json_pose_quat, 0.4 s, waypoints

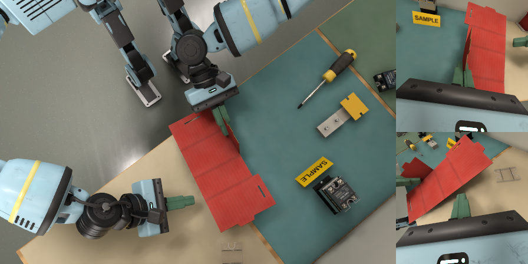R 584 -248 58, 36 72 -59, 89 -45 -1, 0. L 504 -75 36, 85 -17 -50, -19 -98 0, 1. Base. Camera 611 -237 894, -16 12 -98, 60 80 0
{"right": {"position": [0.584, -0.248, 0.058], "rotation": [0.240, -0.761, -0.465, -0.384], "gripper": 0.000}, "left": {"position": [0.504, -0.075, 0.036], "rotation": [0.051, 0.862, -0.083, 0.497], "gripper": 0.001}, "base": [0.000, 0.000, 0.000]}

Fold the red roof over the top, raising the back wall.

{"right": {"position": [0.644, -0.219, 0.058], "rotation": [0.256, -0.745, -0.435, -0.436]}, "left": {"position": [0.501, -0.075, 0.042], "rotation": [0.054, 0.835, -0.078, 0.542], "gripper": 0.000}, "base": [-0.001, 0.000, 0.000]}
